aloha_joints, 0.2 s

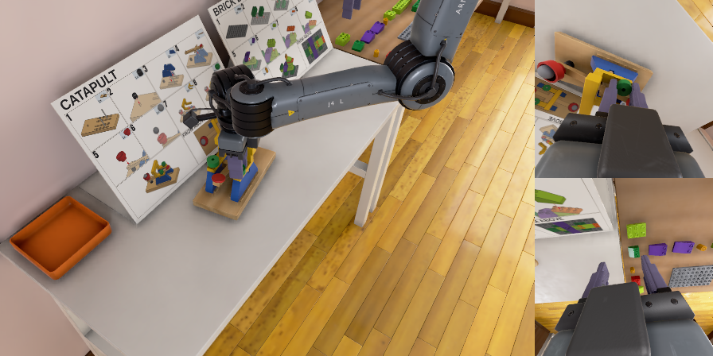R joints -9 -1 7 104 -3 -95 -4, 380 -281 138, 0 0 -100, 0 -100 0, 60. L joints -1 4 39 87 -72 -86 -129, 344 428 98, 0 0 -100, -31 95 0, 26. Torso joints 564. Base. Camera -33 975 782, 33 -59 -73, -87 -49 1
[-0.016, 0.077, 0.676, 1.513, -1.250, -1.494, -2.257, 0.28, -0.153, -0.022, 0.118, 1.810, -0.055, -1.656, -0.065, 0.64, 0.564, 0.000, 0.000, 0.000]

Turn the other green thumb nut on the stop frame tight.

[-0.017, 0.084, 0.676, 1.508, -1.277, -1.488, -2.416, 0.21, -0.154, -0.022, 0.118, 1.814, -0.055, -1.659, -0.065, 0.64, 0.563, 0.000, 0.000, 0.000]
